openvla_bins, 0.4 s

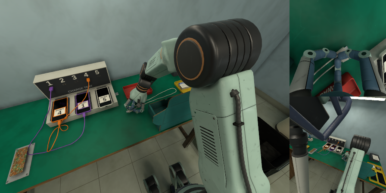R -73 77 676, -37 75 54, -81 -55 21, 6, tips 0 -12 132, 8 5 130, -10 6 132. Base. Camera 558, 0 -67 -74

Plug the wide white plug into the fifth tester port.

128 123 124 128 128 128 0 128 128 128 128 128 128 128 128 128 128 128 128
